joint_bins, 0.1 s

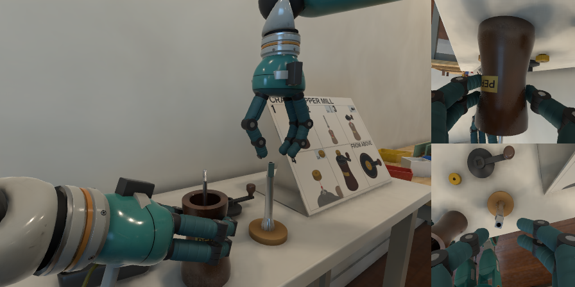R joints 101 100 -88 119 -75 83 -29, 366 -373 162, 0 0 -100, -39 -92 0, 34, tips 0 -26 145, 12 25 147, -12 25 147. L joints 71 26 -74 104 -135 25 112, 380 -222 76, 14 -90 -41, 99 16 -1, 47, tips 0 32 145, 12 -31 146, -12 -33 146. Torso joints 478. Base. Camera 177 -62 230, 73 -66 -17, -67 -74 0

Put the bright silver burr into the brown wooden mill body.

128 128 128 128 128 127 128 69 128 128 128 128 128 128 128 128 128 128 128 128 128 128 128 128 63 128 128 128 128 128 128 128 128 128 128 128 128 128
